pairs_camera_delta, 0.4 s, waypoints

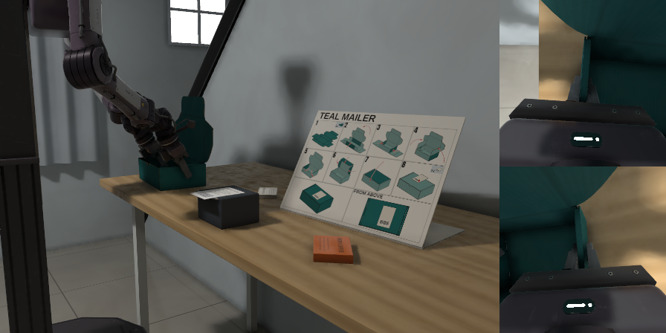R -210 22 1519, 35 80 48, 47 29 -83, 14. L -318 7 1733, 47 79 39, 48 15 -86, 9. Base. Camera 329, 0 -99 -17

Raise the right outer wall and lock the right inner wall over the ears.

R: position x=+1 y=+0 z=+0 rotation rx=-7.0 ry=+0.6 rz=-3.6 grip=-14 | L: position x=-1 y=+3 z=+1 rotation rx=+0.1 ry=-0.1 rz=+0.2 grip=-9 | base forward=+0 left=+0 turn_left=+0.0
